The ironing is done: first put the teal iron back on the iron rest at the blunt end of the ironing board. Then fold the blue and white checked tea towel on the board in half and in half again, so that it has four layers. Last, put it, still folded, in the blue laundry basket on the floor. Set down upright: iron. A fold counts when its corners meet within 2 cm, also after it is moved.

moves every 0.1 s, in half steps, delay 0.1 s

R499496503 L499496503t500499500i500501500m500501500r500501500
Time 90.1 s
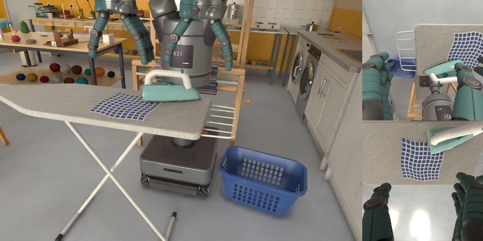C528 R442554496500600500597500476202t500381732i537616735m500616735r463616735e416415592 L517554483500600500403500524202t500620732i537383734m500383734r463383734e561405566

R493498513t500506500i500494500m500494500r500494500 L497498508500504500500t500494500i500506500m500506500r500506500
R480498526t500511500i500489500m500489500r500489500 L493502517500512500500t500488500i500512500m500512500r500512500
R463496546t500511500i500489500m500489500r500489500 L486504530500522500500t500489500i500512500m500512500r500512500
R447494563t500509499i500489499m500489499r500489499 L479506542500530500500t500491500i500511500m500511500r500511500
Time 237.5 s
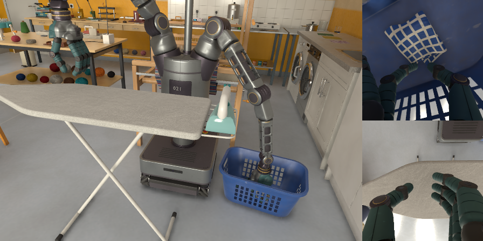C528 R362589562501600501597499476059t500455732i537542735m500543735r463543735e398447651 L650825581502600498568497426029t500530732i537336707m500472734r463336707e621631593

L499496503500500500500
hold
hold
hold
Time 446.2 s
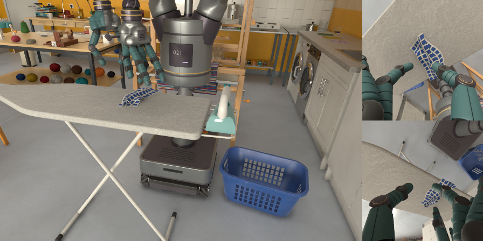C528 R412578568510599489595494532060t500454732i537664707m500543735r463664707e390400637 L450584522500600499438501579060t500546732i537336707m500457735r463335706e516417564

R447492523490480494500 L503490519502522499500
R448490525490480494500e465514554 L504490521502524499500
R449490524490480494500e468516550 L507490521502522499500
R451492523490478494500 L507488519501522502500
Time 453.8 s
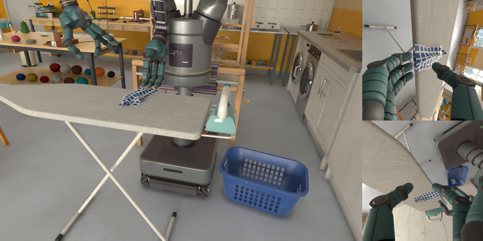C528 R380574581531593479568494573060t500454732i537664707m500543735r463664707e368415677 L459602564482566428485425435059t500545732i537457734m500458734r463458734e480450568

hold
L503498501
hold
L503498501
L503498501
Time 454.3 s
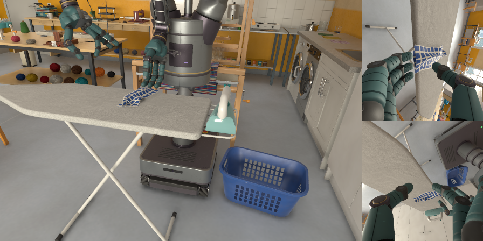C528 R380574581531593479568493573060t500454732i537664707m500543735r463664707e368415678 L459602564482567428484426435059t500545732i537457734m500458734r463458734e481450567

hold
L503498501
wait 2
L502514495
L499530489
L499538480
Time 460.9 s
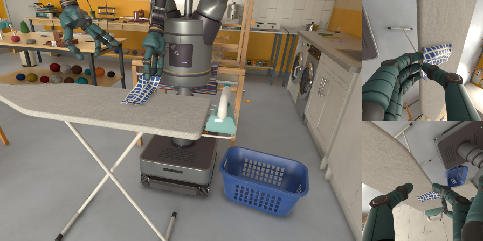C528 R380574581531593479568493573060t500454732i537664707m500543735r463664707e368415678 L460599565487583446480444419000t500511729i537487734m500483733r463487734e500432562

hold
hold
Lt500488494m500514494
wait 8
L503484501508500498500
L503470501514500497500
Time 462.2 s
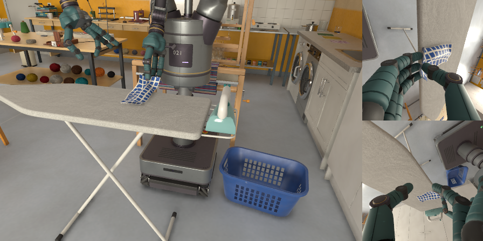C528 R380574581531593479568494573060t500454732i537664707m500543735r463664707e368415678 L460599565487583446480444419000t500511729i537487734m500483733r463487734e500432562

L502458499521500496500
L503456501522500495500
L500454500522500495500
L500454500522500495500
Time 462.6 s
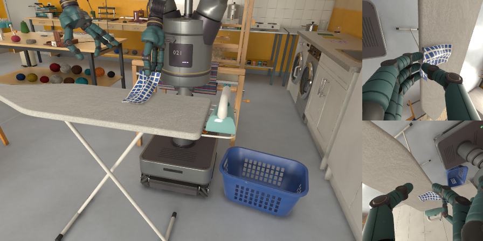C528 R380574581531593479568493573060t500454732i537664707m500543735r463664707e368415678 L460592565490590457478456413000t500511729i537487734m500482733r463487735e511420563

L502454499524500494500
L501450497524500494500e566456511
L498444496522498495500
L498440496521498496500
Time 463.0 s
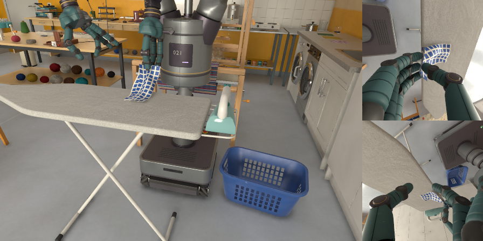C528 R380574581531593479568493573060t500454732i537664707m500543735r463664707e368415678 L460582565494596474477473407000t500511729i537487734m500482733r463487735e528407568

L500438496519500497500
L499438494517500498500
L502440495514500497500
L500442496512500498500
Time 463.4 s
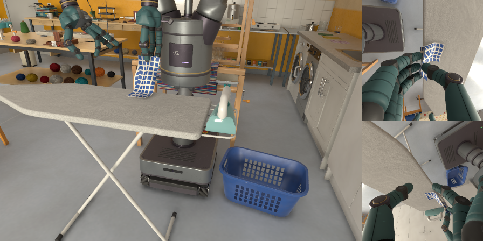C528 R380574581531593479568493573060t500454732i537664707m500543735r463664707e368415678 L460570565496599485476485404000t500511729i537487734m500482733r463487735e540403568

L500442496512500496500
L502440495513500495500
L501440493513500495500
L501442493514500497500
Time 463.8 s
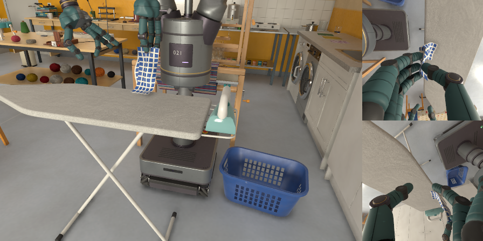C528 R380574581531593479568493573060t500454732i537664707m500543735r463664707e368415678 L460560564498600492476492403000t500511729i537487734m500482733r463487735e546401569

L502448495512500498500
L501456497510498497500
L502472499
L503488501502500499500
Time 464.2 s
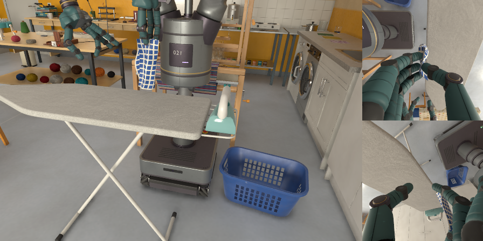C528 R380574581531593479568493573060t500454732i537664707m500543735r463664707e368415678 L459550563499600500476500403000t500511729i537487734m500482733r463487735e553401568

hold
hold
hold
hold
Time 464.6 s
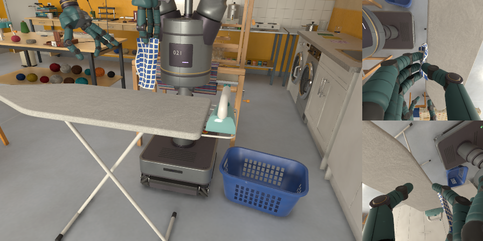C528 R380574581531593479568493573060t500454732i537664707m500543735r463664707e368415678 L459550563500600500476500403000t500511729i537487734m500482733r463487735e553401568

hold
hold
hold
hold
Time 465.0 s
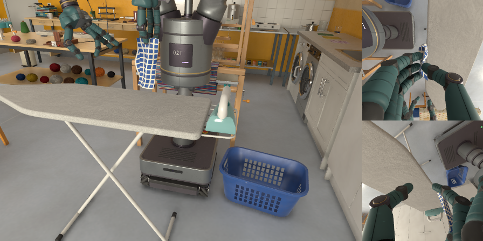C528 R380574581531593479568494573060t500454732i537664707m500543735r463664707e368415678 L459550563500600500476500403000t500511729i537487734m500482733r463487735e553401568

hold
hold
hold
hold
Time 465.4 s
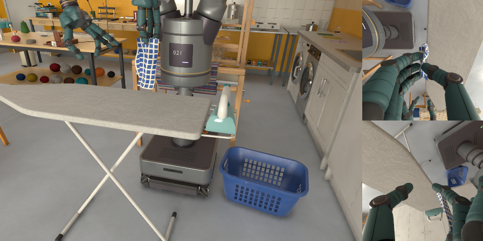C528 R380574581531593479568494573060t500454732i537664707m500543735r463664707e368415678 L459550563500600500476500403000t500511729i537487734m500482733r463487735e553401568

hold
hold
hold
hold
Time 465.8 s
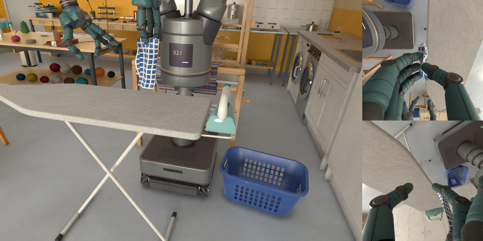C528 R380574581531593479568494573060t500454732i537664707m500543735r463664707e368415678 L459550563500600500476500403000t500511729i537487734m500482733r463487735e553401568

hold
hold
hold
hold
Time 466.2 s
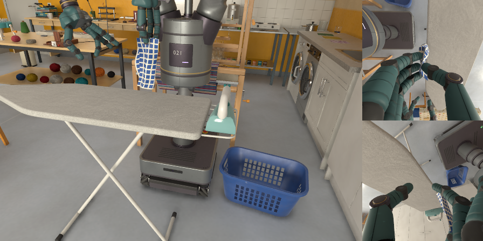C528 R380574581531593479568494573060t500454732i537664707m500543735r463664707e368415678 L459550563500600500476500403000t500511729i537487734m500482733r463487735e553401568

hold
hold
hold
hold
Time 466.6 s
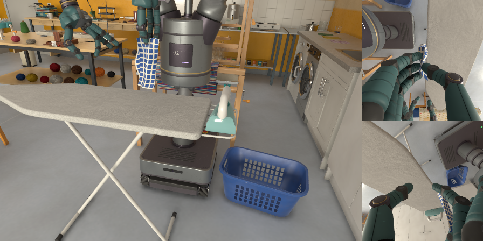C528 R380574581531593479568494573060t500454732i537664707m500543735r463664707e368415678 L459550563500600500476500403000t500511729i537487734m500482733r463487735e553401568

hold
hold
hold
hold
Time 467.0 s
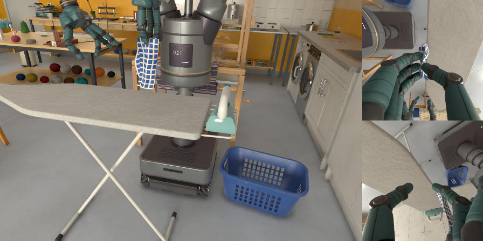C528 R380574581531593479568494573060t500454732i537664707m500543735r463664707e368415678 L459550563500600500476500403000t500511729i537487734m500482733r463487735e553401568

hold
hold
hold
hold
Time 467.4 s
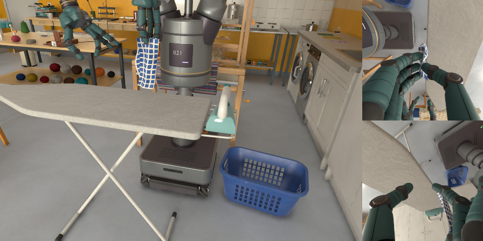C528 R380574581531593479568494573060t500454732i537664707m500543735r463664707e368415678 L459550563500600500476500403000t500511729i537487734m500482733r463487735e553401568

hold
hold
hold
L505512509
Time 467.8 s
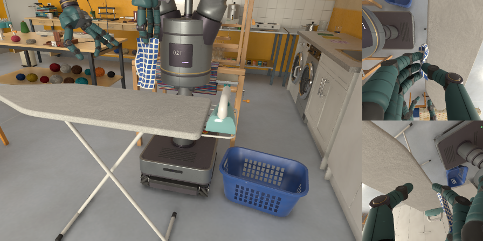C528 R380574581531593479568494573060t500454732i537664707m500543735r463664707e368415678 L459550563500600500476500403000t500511729i537487734m500482733r463487735e553401568

L506528517
L508542520
L507544519
L506548512
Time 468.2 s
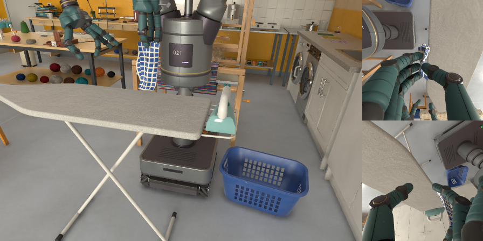C528 R380574581531593479568494573060t500454732i537664707m500543735r463664707e368415678 L460558566500600500476500403000t500511729i537487734m500482733r463487735e550403566

L502550508
L503552501
L502552495
L500550487503500501500
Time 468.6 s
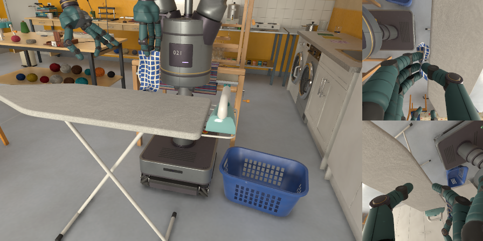C528 R380574581531593479568494573060t500454732i537664707m500543735r463664707e368415678 L460569566500600500476500403000t500511729i537487734m500482733r463487735e544408562

L496544479504500500500
L496536471504500500500
L495530464504500500500
L493524461506500499500
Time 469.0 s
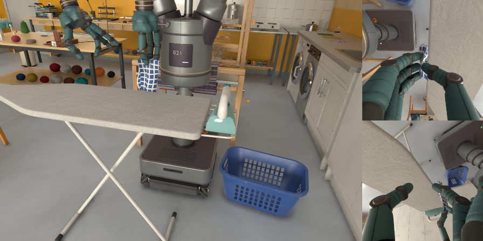C528 R380574581531593479568494573060t500454732i537664707m500543735r463664707e368415678 L459577561501600504476504403000t500511729i537487734m500482733r463487735e542415557

L491518462506500499500
L491514457506500499500
L491512457507500501500
L492510459507500501500
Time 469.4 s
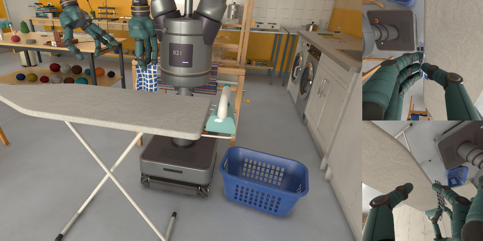C528 R380574581531593479568494573060t500454732i537664707m500543735r463664707e368415678 L456581552503599510476511404000t500511729i537487734m500482733r463487735e542425550

L493508461504500500500
L492506463504500500500
L492502463506498499500
L492500463506498499500
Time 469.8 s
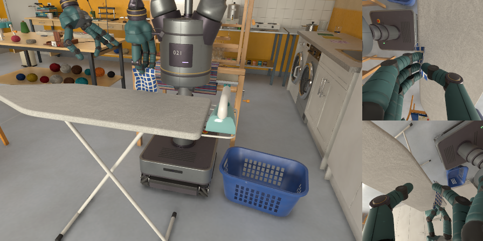C528 R380574581531593479568494573060t500454732i537664707m500543735r463664707e368415678 L455583545503599515476515404000t500511729i537487734m500482733r463487735e542431546

L492500463506500499500
L492502463506500499500
L492502463506500499500
L492500463504500500500
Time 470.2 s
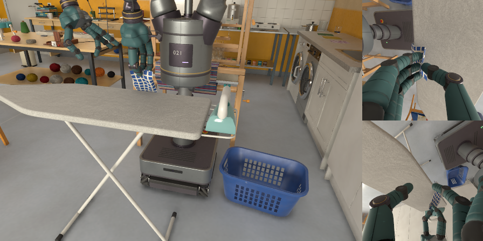C528 R380574581531593479568494573060t500454732i537664707m500543735r463664707e368415678 L453584537505598522477522405000t500510729i537487734m500482733r463487735e541440542

L495498469504500500500
L498498483
hold
hold
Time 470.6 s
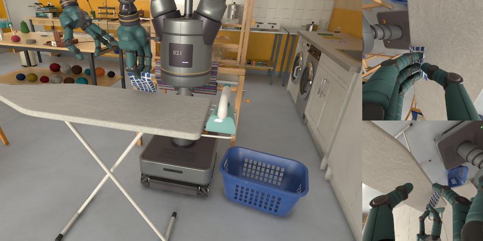C528 R380574581531593479568494573060t500454732i537664707m500543735r463664707e368415678 L452584532505597525477525406000t500510729i537487734m500482733r463487735e540444541

hold
L503496501
hold
hold
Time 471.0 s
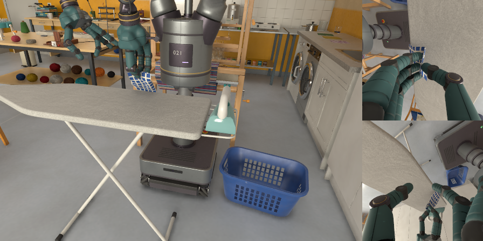C528 R380574581531593479568494573060t500454732i537664707m500543735r463664707e368415678 L452584532505597524477524406000t500510729i537487734m500482733r463487735e540443541

L502496499
hold
hold
hold
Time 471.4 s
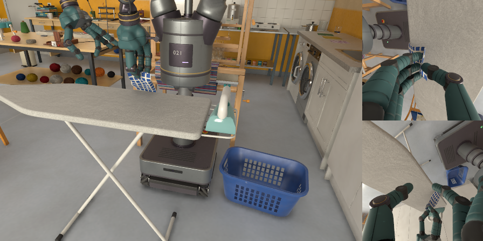C528 R380574581531593479568494573060t500454732i537664707m500543735r463664707e368415678 L452584532505597524477524406000t500510729i537487734m500482733r463487735e540443541

hold
hold
hold
hold
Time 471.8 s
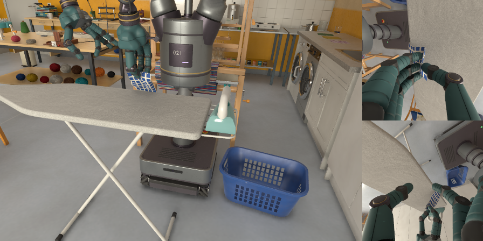C528 R380574581531593479568494573060t500454732i537664707m500543735r463664707e368415678 L452584532505597524477524406000t500510729i537487734m500482733r463487735e540443541

hold
hold
hold
hold
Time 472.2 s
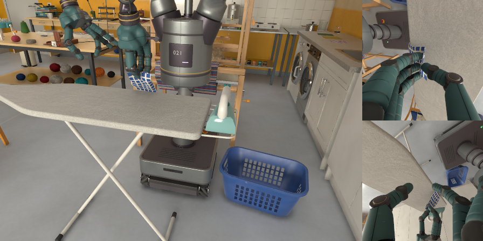C528 R380574581531593479568493573060t500454732i537664707m500543735r463664707e368415678 L452584532505597524477524406000t500510729i537487734m500482733r463487735e540443541

hold
hold
hold
hold
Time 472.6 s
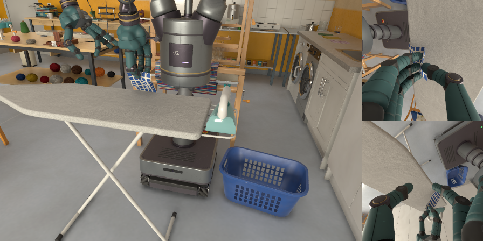C528 R380574581531593479568494573060t500454732i537664707m500543735r463664707e368415678 L452584532505597524477524406000t500510729i537487734m500482733r463487735e540443541

hold
hold
hold
L501496493
L499496485
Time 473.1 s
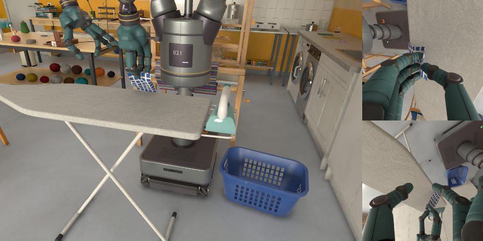C528 R380574581531593479568493573060t500454732i537664707m500543735r463664707e368415678 L452584532505597524477524406000t500510729i537487734m500482733r463487735e540443541

L498498479
L496500479
L495498478
L496498479
